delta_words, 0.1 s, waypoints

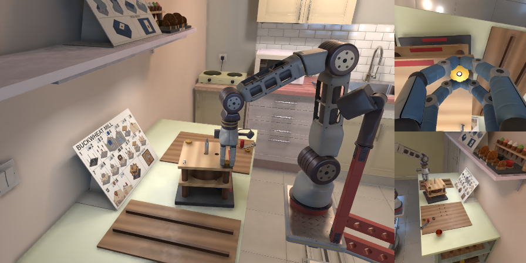R 121 552 890, 0 100 0, -8 0 -100, 0, tips 19 -8 145, 18 7 145, -18 3 145, -18 -3 145. Base. Camera 746, 1 43 90, 100 -1 0

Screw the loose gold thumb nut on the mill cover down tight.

R up 1 cw 58t499510495i500485492m500485491r500515492 B500500500
